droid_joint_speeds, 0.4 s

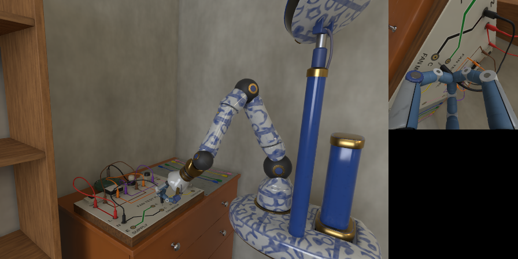R joints -20 21 37 132 -102 40 131, 431 298 1004, 69 13 -71, 70 13 70, 2, tips 0 -9 130, 8 2 133, -9 2 133. Torso joints 573. Base. Camera -158 940 1439, 55 -81 -18, -82 -57 4

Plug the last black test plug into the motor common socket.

[-0.01, 0.04, 0.00, 0.01, -0.08, 0.05, 0.09, 1.00, 0.000, 0.000, 0.000, 0.000, 0.000, 0.000, 0.000, 0.000, 0.000, 0.000, 0.000, 0.000, 0.000]
